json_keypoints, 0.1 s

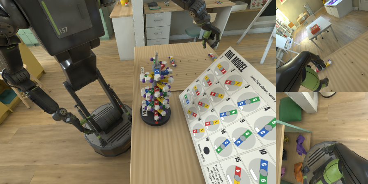R 120 -143 546, 10 87 -48, 43 -47 -77, 96, tips 15 -12 123, 21 106 124, 4 106 125, -13 107 122, -28 104 102. L 470 592 929, 7 -5 -100, -69 -72 -1, 29, tips 15 -25 124, 24 -69 125, 6 -69 126, -10 -40 66, -22 -39 59. Base. Camera 713 -194 1307, -54 45 -71, 69 71 -8
{"right": {"points": [108.1, -247.8, 603.2, 95.4, -115.7, 590.2, 145.2, -170.7, 501.0], "thumb": [15.0, -12.1, 123.1], "index": [21.1, 105.7, 124.2], "middle": [4.0, 106.3, 125.3], "ring": [-12.5, 106.7, 121.6], "little": [-28.1, 104.4, 102.2]}, "left": {"points": [462.0, 598.6, 1048.1, 453.2, 574.7, 928.3, 487.3, 610.3, 928.8], "thumb": [14.7, -24.5, 124.1], "index": [23.6, -68.8, 125.5], "middle": [6.1, -68.9, 125.6], "ring": [-10.1, -40.2, 65.9], "little": [-21.8, -39.1, 59.2]}, "base": [0.0, 0.0, 0.000]}

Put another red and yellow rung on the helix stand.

{"right": {"points": [108.1, -247.8, 603.1, 95.5, -115.8, 590.1, 145.2, -170.8, 500.9]}, "left": {"points": [464.1, 644.2, 1026.9, 455.8, 620.7, 907.0, 490.0, 656.4, 907.8], "thumb": [14.9, -24.9, 124.1], "index": [23.6, -68.8, 125.4], "middle": [6.0, -68.8, 125.7], "ring": [-10.1, -40.2, 66.0], "little": [-21.5, -39.1, 59.2]}, "base": [0.1, -0.1, 0.000]}
